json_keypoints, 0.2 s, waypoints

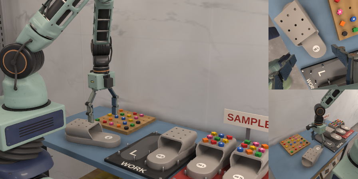R 355 -23 120, 0 -1 -100, 100 -10 0, 115. Base. Camera -497 -849 536, 76 60 -25, 61 -79 -1
{"arm": {"points": [354.9, -21.4, 239.6, 287.7, -15.9, 119.6, 421.6, -29.2, 119.5]}, "base": [0.0, 0.0, 0.000]}

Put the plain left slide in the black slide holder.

{"arm": {"points": [347.0, 10.2, 237.5, 279.3, 6.1, 117.8, 413.7, 13.8, 117.2]}, "base": [-0.2, 0.2, 0.000]}
